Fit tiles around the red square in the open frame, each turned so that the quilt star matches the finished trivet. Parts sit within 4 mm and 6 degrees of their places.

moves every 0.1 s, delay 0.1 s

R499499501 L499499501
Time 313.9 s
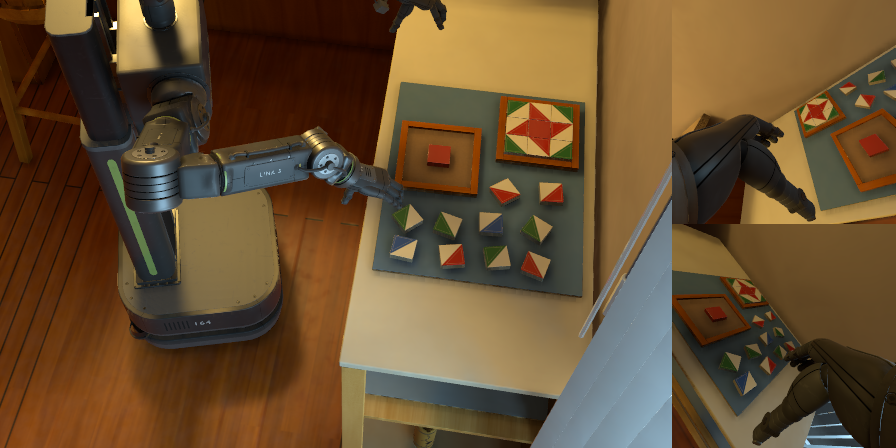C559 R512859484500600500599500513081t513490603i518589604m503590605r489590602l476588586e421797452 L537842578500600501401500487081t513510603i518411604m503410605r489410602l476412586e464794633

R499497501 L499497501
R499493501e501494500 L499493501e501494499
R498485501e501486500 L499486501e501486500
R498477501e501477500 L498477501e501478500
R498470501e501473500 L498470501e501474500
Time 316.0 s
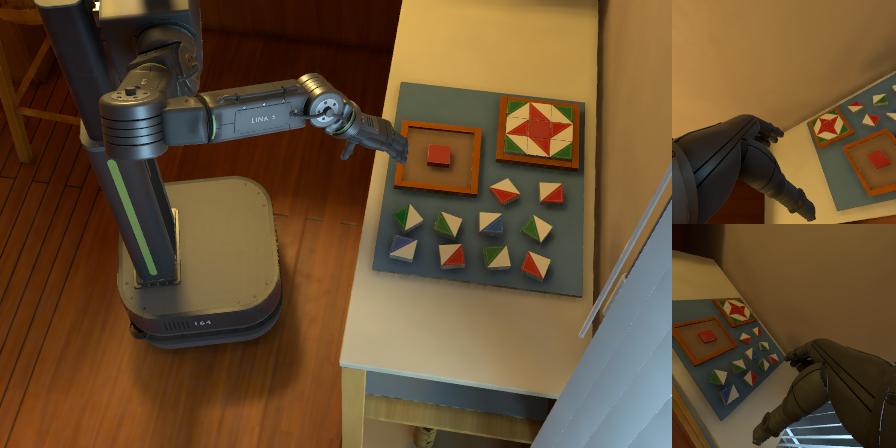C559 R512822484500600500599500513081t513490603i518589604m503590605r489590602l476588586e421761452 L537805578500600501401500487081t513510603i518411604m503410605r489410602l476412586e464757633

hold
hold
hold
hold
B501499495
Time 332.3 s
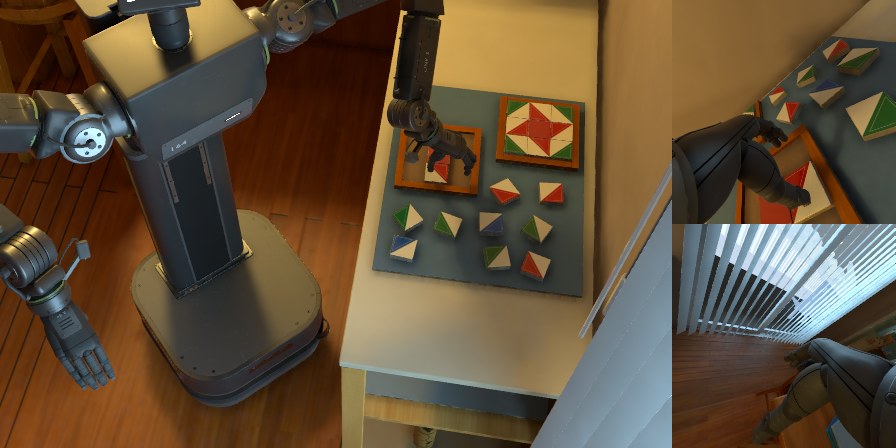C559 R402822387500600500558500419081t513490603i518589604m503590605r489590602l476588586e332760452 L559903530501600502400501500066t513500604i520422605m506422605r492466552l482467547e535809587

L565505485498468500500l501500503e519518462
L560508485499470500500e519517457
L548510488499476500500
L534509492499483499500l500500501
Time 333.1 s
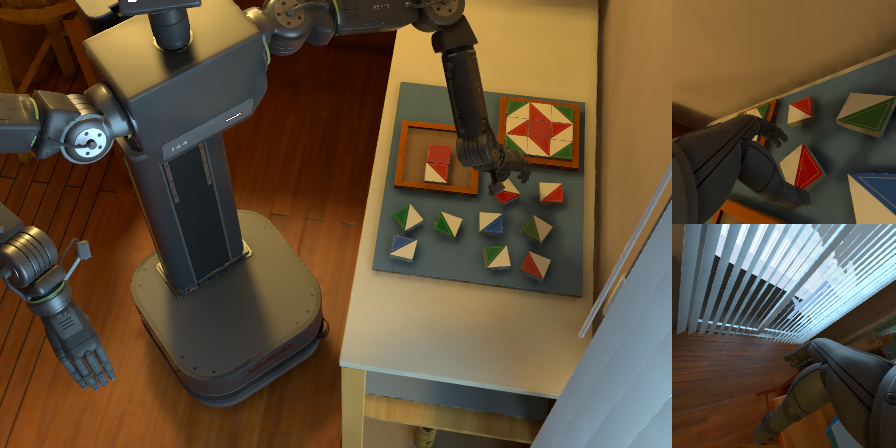C559 R402822387500600500558500419081t513490603i518589604m503590605r489590602l476588586e331760452 L589906523500600500413500451066t513500604i520422605m506422605r492466555l482467550e543818568

hold
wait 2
L497508500
L496515500
L496518500501499500500
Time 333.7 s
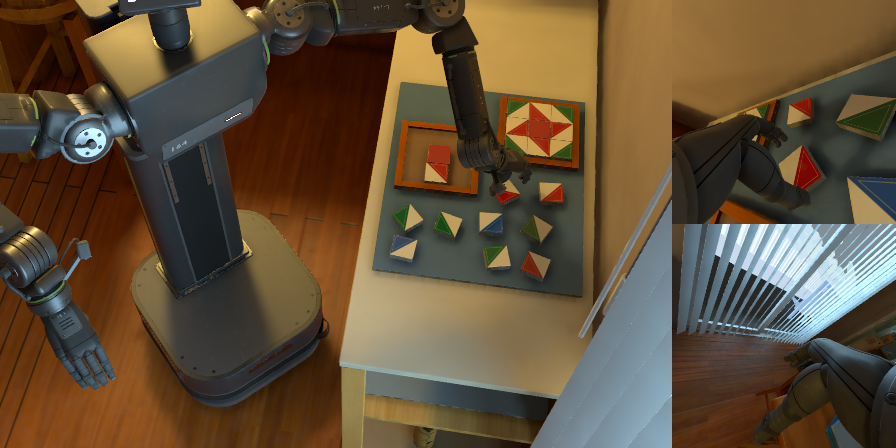C559 R402822387500600500558500419081t513490603i518589604m503590605r489590602l476588586e331760452 L589907523500600499413500451066t513500604i520422605m506422605r492466555l482467550e543818568

L497515501
L498509500
hold
hold
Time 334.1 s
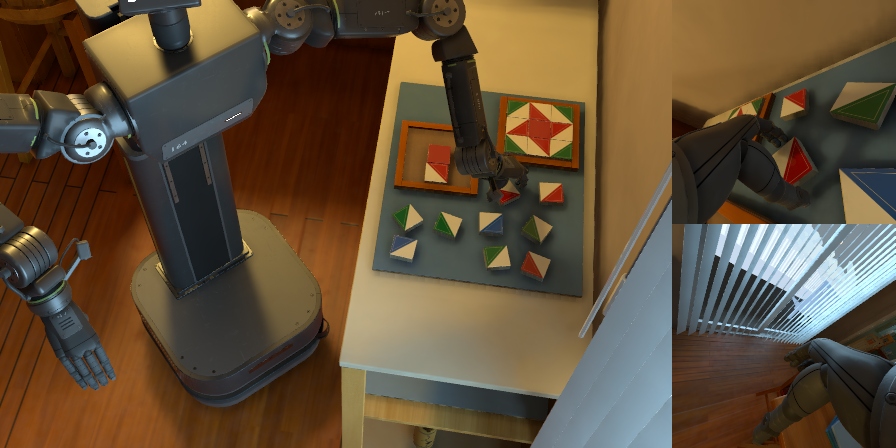C559 R402822387500600500558500419081t513490603i518589604m503590605r489590602l476588586e331760452 L588912523500600500413500450066t513500604i520422605m506422605r492466555l482467550e544821565

hold
hold
Lt500494500i500506500m499505500
Lt500488500i500511500m499511500
Lt500487500i500512500m500512500
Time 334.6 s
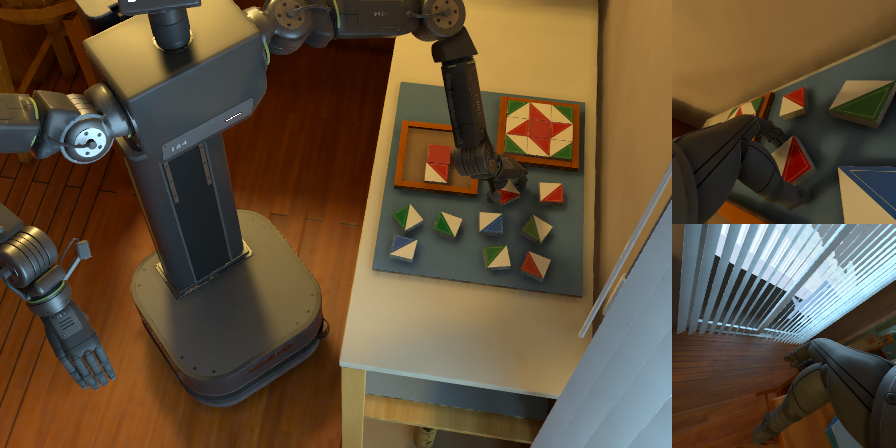C559 R402822387500600500558500419081t513490603i518589604m503590605r489590602l476588586e332760452 L588913522500600500413500450061t513498604i520424605m505424606r492466555l482467550e544821565

Lt500497500i500503500m500505500
Lt500496500i500501500m500501499l500500499
Lt500491500i499502500m500502499r500500497l500500498
Li499503500
Lt501491499i500505499m500505499l501500498
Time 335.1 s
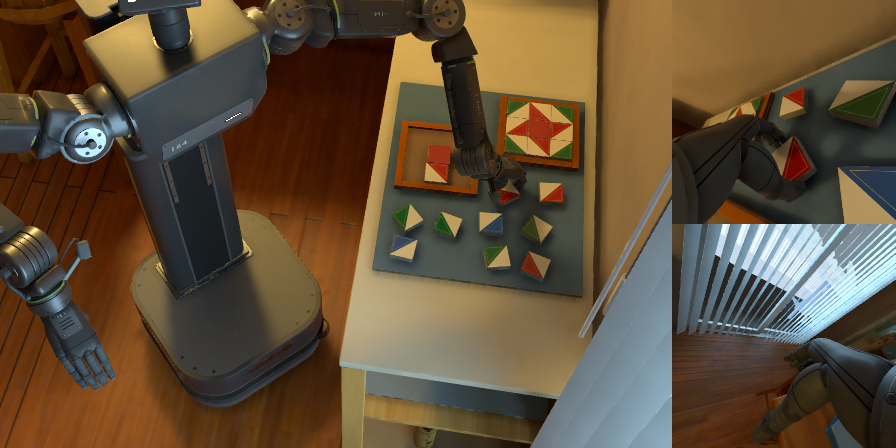C559 R402822387500600500558500419081t513490603i518589604m503590605r489590602l476588586e332760452 L588913522500600500413500450047t513490605i520431605m505430605r492466554l482467549e544821565

Li500506499r500500498l501500498
L499497501m500506499r500500498
L499493501r500500498l500500498
L499486501t500491499m500504500r500500498l500500498
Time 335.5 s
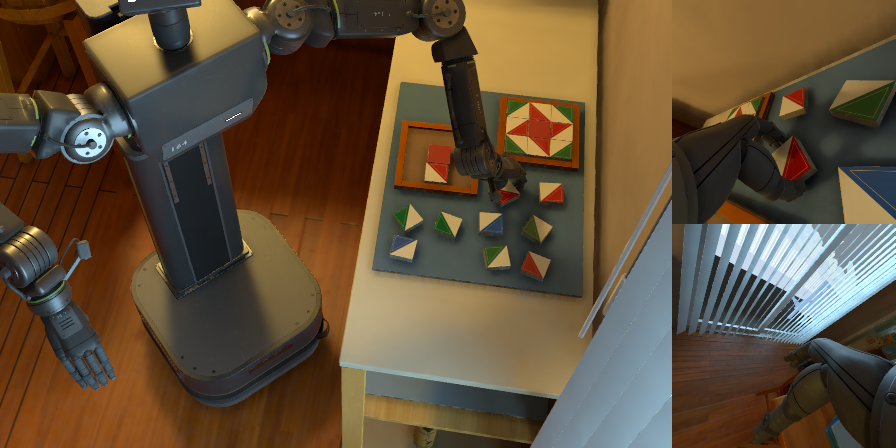C559 R402822387500600500558500419081t513490603i518589604m503590605r489590602l476588586e332760452 L588912523500600500413500450046t513490604i520432605m505431605r492466551l483467547e544821565

L497479503500502499500
L493473508500504499500i500504500r499500498l500500498
L484473516500508500500
L475478526500513500500
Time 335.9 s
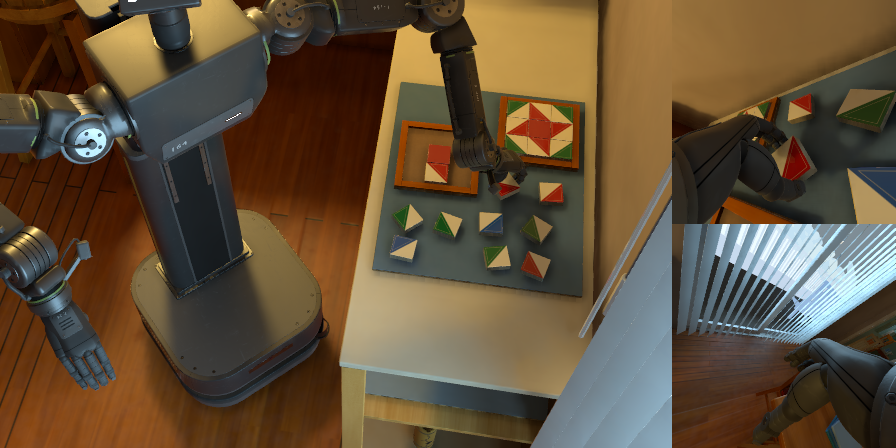C559 R402822387500600500558500419081t513490603i518589604m503590605r489590602l476588586e331760452 L587906524501600500412501453046t513490604i520432605m505431605r492466549l482467545e543818568

L465486536500518500500
L458492545500523500500i499505500r500499499l500499499
L453497549500525500500
L450500551500526501500e467471548
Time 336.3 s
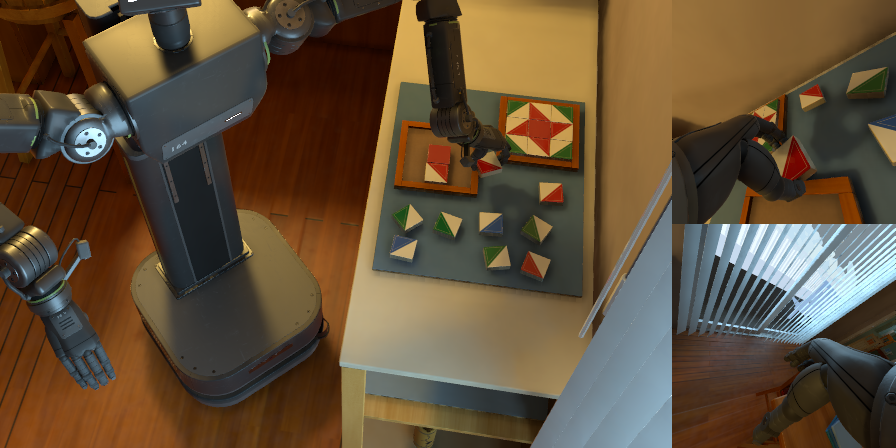C559 R402822387500600500558500419081t513490603i518589604m503590605r489590602l476588586e331760452 L576901536502600500404502472046t513490604i520431605m505431605r491466548l482466544e537811583

L451502550500525501500e466472541
L453504547500524501500e467475535
L460506539500520501500
L470506530500515501500r500499499l500499499
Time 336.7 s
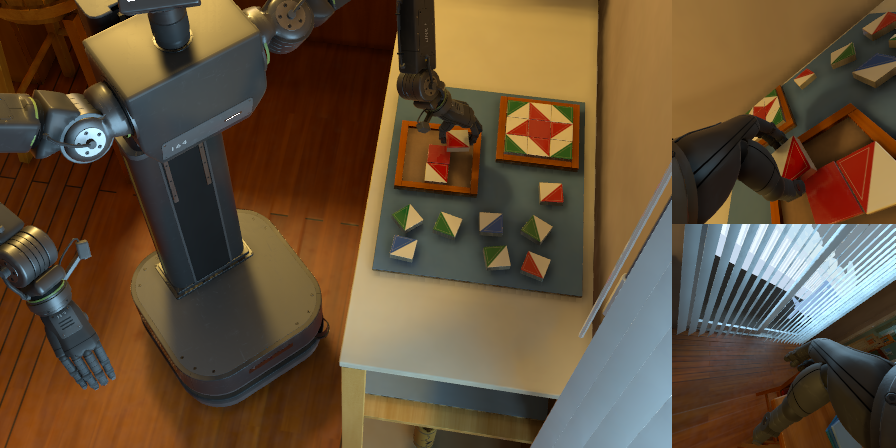C559 R402822387500600500558500419081t513490603i518589604m503590605r489590602l476588586e332760452 L561902552502600500400502500046t513490604i520431605m505431605r492466548l482466543e527801597

L481505519500510501500
L490503511
L495501505
L498500503500501500500
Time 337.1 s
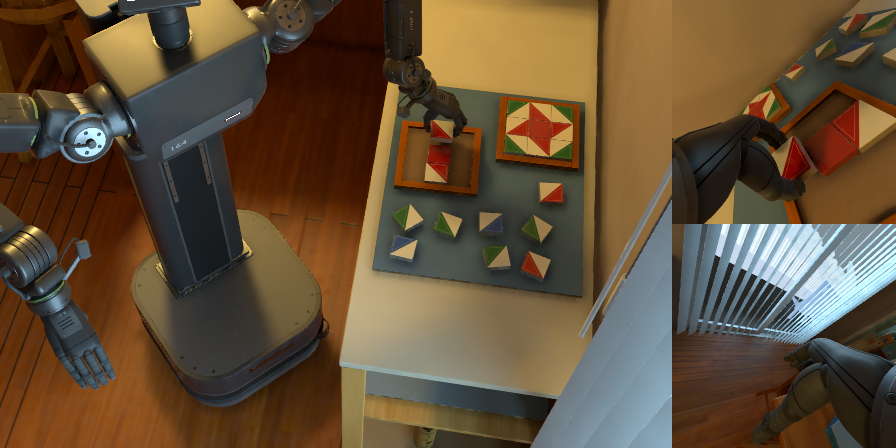C559 R402822387500600500558500419081t513490603i518589604m503590605r489590602l476588586e332760452 L555904558501600500401501512046t513490604i520431605m505431605r492465547l481465542e522798602

hold
hold
hold
hold
L500503500501500499500
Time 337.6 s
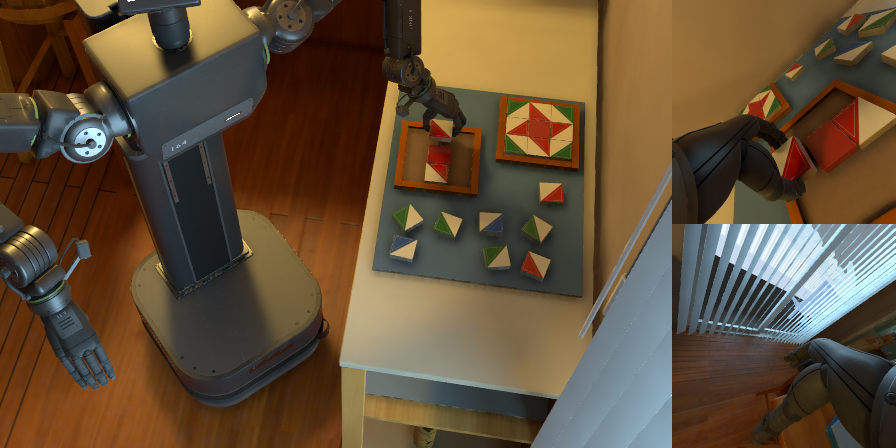C559 R402822387500600500558500419081t513490603i518589604m503590605r489590602l476588586e332760452 L554904559501600500401501513046t513490604i520431605m505431605r492465547l481465542e521798602

L501507501
L501510501501500499500
L500510501501500499500
L499507499
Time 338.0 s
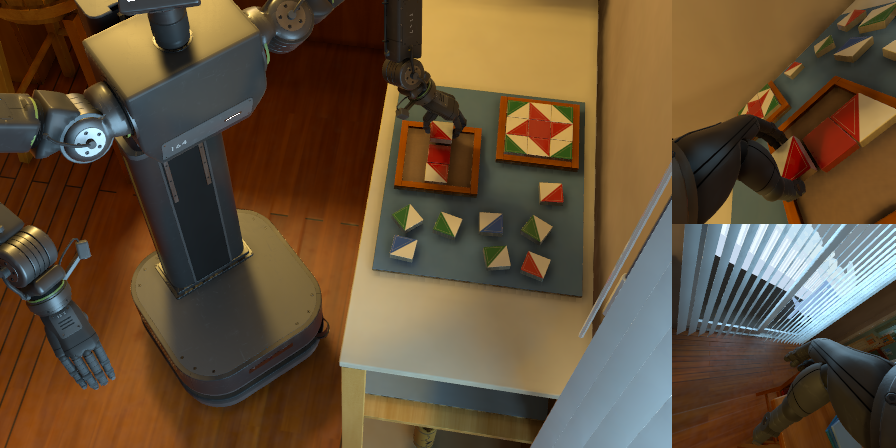C559 R402822387500600500558500419081t513490603i518589604m503590605r489590602l476588586e332760452 L555906559502600501401502513046t513490604i520431605m505431605r492465547l481465542e523799601

L499505498
L499505499
L499507500
L499507501
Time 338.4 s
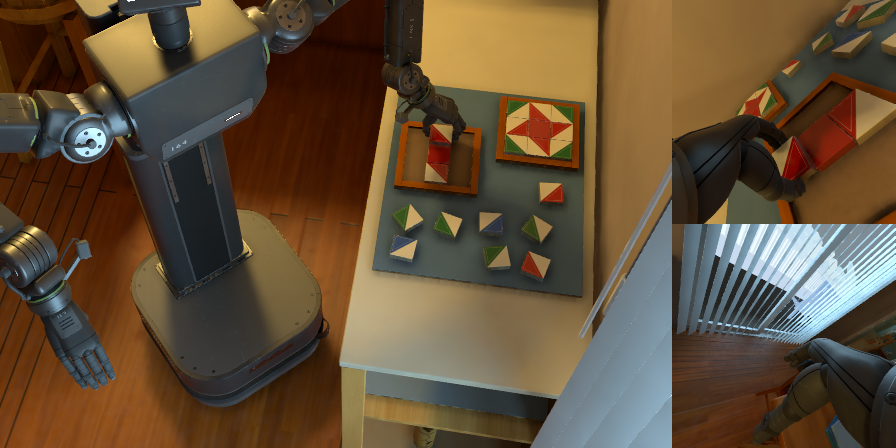C559 R402822387500600500558500419081t513490603i518589604m503590605r489590602l476588586e332760452 L555909559502600502401502513046t513490604i520431605m505431605r492465547l481465542e525801600

L500506500
L500504501
hold
hold
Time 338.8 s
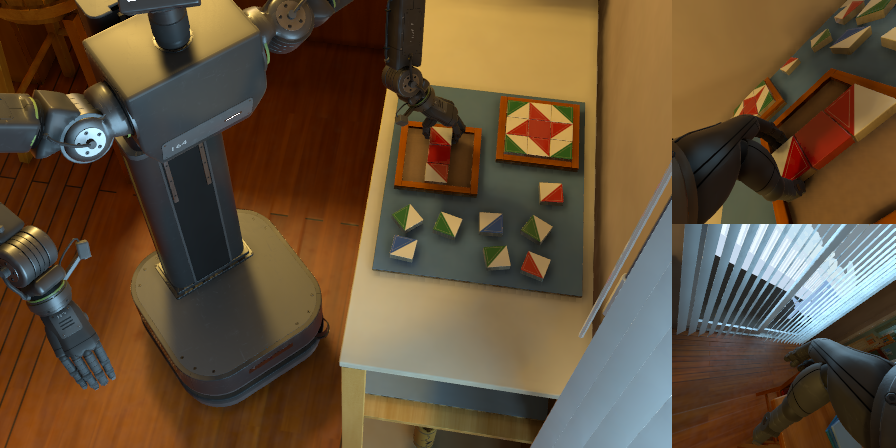C559 R402822387500600500558500419081t513490603i518589604m503590605r489590602l476588586e332760452 L555911559502600502401502513046t513490604i520431605m505431605r492465547l481465542e526802598

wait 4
Lt500496500i500502500m500502500
L499498500t500501500i500501500m500501500
L499497500i500499500m500499500
L499495500t500502500i500498500m500498500
L500492501t500502500i500497500m500497500
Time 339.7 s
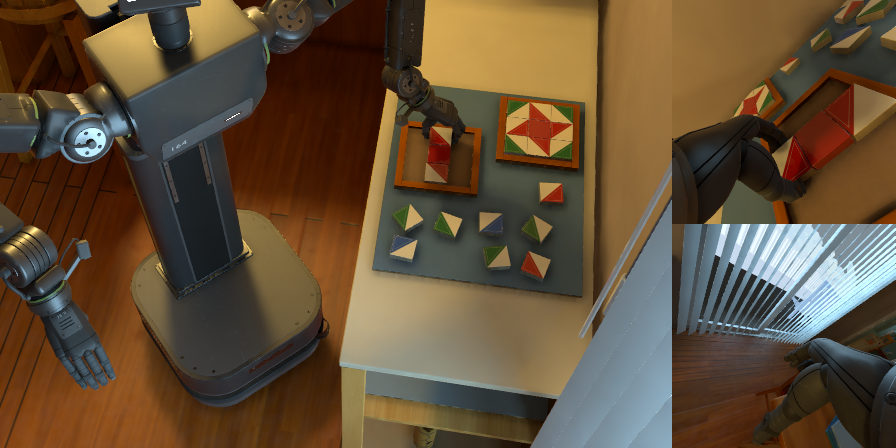C559 R402822387500600500558500419081t513490603i518589604m503590605r489590602l476588586e332760452 L555910558502600502401502513048t513492604i520431605m505431606r492465547l481465542e526802598

L501487500t500503500i500497500m500497500
L506482496t500508500i500492500m500492500r500500501l500501503
L514479491r500501505l500501502
L527482484499499500500r500501504l501502505
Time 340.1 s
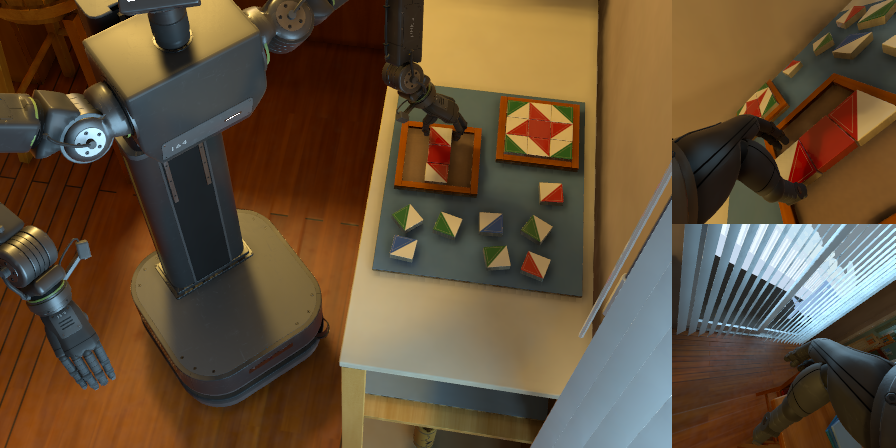C559 R402822387500600500558500419081t513490603i518589604m503590605r489590602l476588586e332760452 L555907558502600502401502513056t513495604i520427605m505426606r492465547l481465543e524800600

L540487476l501501502
L553492468499498500500r500501505
L562496462499498500500l500500501
L567498458499498500500
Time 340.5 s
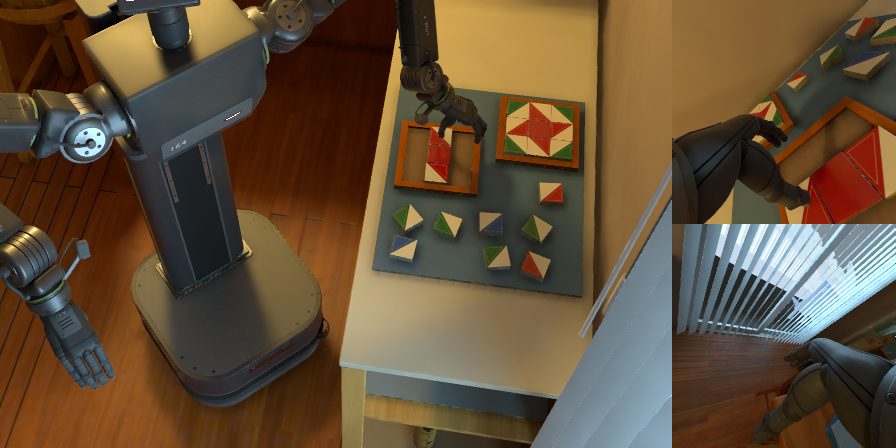C559 R402822387500600500558500419081t513490603i518589604m503590605r489590602l476588586e332760452 L567902551502600501401502511066t513500604i520422605m505421606r492466551l482467546e526800598

L569498457499498500500
L570499457499498500500l500500501
L569500458499497500500l500500501
L565503460l500500501
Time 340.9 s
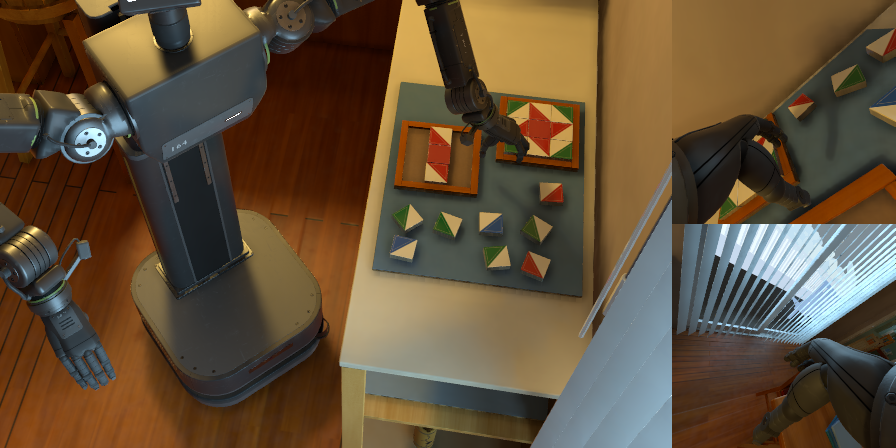C559 R402822387500600500558500419081t513490603i518589604m503590605r489590602l476588586e332760452 L589902537500600501400500509066t513500604i520422605m505421606r492467555l482467548e535808587

L559506464l500500501
L546508472500498499500l500500501
L533507480
L519505489l501500501
